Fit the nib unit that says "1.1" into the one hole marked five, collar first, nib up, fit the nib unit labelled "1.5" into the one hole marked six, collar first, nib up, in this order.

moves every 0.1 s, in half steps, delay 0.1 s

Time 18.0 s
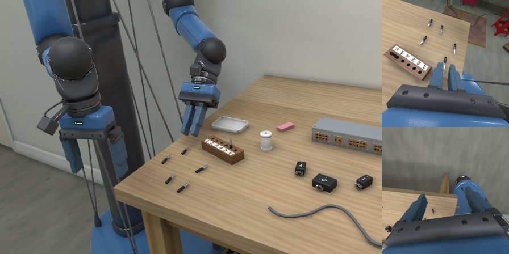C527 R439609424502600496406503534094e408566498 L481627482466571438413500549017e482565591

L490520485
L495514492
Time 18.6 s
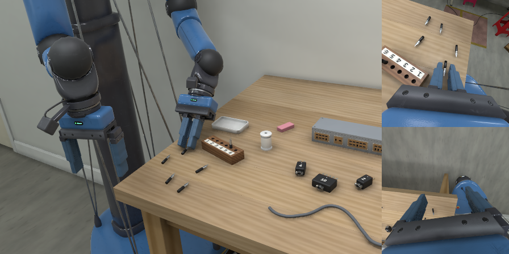C527 R439609424502600496406503534094e408566498 L479631478466571438413500549017e483565589

L500502500500500500483
hold
hold
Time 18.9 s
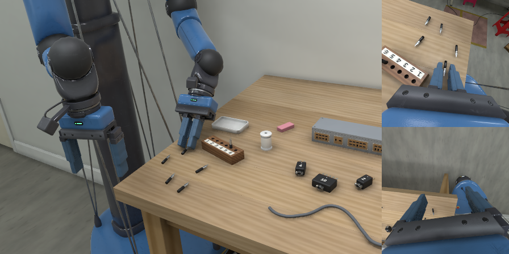C527 R439609424502600496406503534094e408566498 L479631478466571438413500549017e483565589

hold
hold
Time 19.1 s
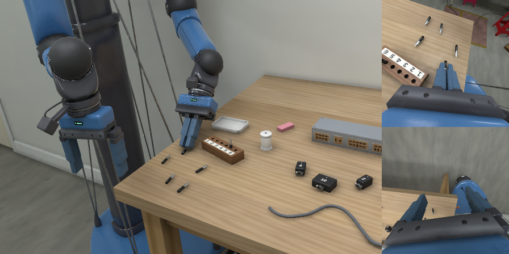C527 R439609424502600496406503534094e408566498 L479631478466571438413500549005e483565589

hold
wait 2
L500490500
